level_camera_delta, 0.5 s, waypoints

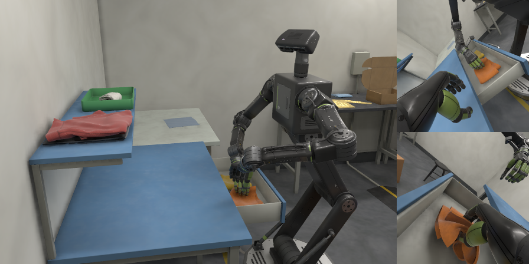R 218 828 1534, 4 97 -24, 13 -24 -96, 12, tips 16 32 125, 21 60 126, 4 59 125, -13 53 122, -28 54 109. L 169 647 1268, -13 98 16, 10 17 -98, 47, tips 15 -16 124, 21 -78 125, 4 -78 125, -13 -78 122, -27 -80 109. Base. Camera 1574, 0 31 95, 100 1 0

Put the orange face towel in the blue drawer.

R501505496506500501488t499506499i500497499m500498499r500499500l500500500 L500500500500500500499t500500500i500500500m500500500r500500500l500500500 B501500500
